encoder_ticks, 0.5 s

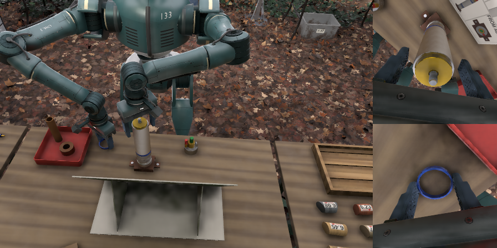R joints 93 41 -125 116 -104 59 116, 367 -169 779, 0 2 -100, -62 -79 -1, 53. L joints 104 12 -101 85 -74 84 -74, 457 -5 972, -3 0 -100, 57 -82 -1, 78. Torso joints 366. Base. Camera 1058 124 1633, -69 2 -73, -1 100 4
3107,2514,625,3370,869,2715,3373,53,3227,2182,900,3019,1201,2999,1207,78,366,0,0,2048

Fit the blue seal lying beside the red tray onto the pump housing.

3250,2559,681,3447,1013,2818,3335,49,3313,2251,950,3068,1270,3079,1201,78,366,0,0,2048
